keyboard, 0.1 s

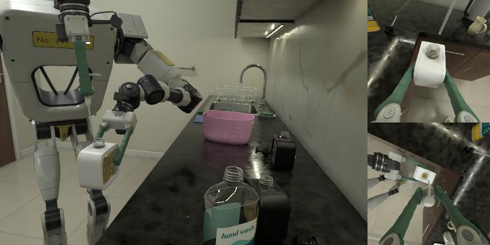R -240 76 608, 10 99 -5, 36 -9 -93, 33. L -215 273 646, -13 59 -80, -99 0 16, 61. Camera 366, 1 24 97, 100 -3 0

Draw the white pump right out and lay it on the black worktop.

R> d13 f5 s3 k1 e4 l5 x32 L> d22 w4 e1 x9
